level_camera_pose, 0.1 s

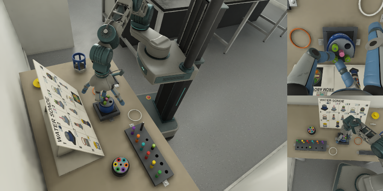R -89 717 568, 0 100 0, -26 0 -97, 7, tips 0 -13 156, 105 0 153, 0 13 157, -98 0 155. Camera 819, 13 76 64, 99 -16 0
R478679392500600500474500403007t500500500i500500500m500500500r500500500

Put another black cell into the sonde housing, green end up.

R478679392500600500474500403000t500512494m500480488
